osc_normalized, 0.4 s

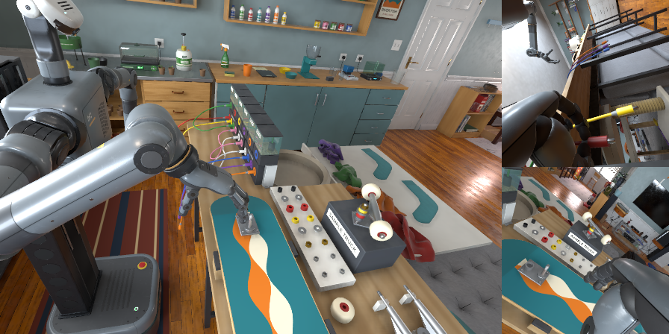R 444 -421 1175, 0 -1 -100, 100 0 0, 96, tips 17 -13 122, 29 106 123, 6 107 125, -18 107 121. L 328 463 791, 97 -11 -23, 3 94 -35, 0, tips 16 -35 107, 24 -52 109, 6 -45 64, -13 -41 57. Base. Camera 393 -826 1570, 24 79 -56, 97 -21 12

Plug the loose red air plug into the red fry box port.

[0.000, 0.000, 0.000, 0.000, 0.000, 0.000, -1.00, 0.000, 0.000, 0.000, 0.000, 0.000, 0.000, 0.000, 0.000, 0.000, 0.000, 0.000, 0.000, -0.059, -0.052, 0.425, 0.256, -0.136, -0.400, 1.00, -0.001, -0.027, -0.015, -0.006, 0.027, -0.014, 0.000, 0.000, 0.000, -0.001, -0.007, -0.007, 0.000, 0.000, 0.000]
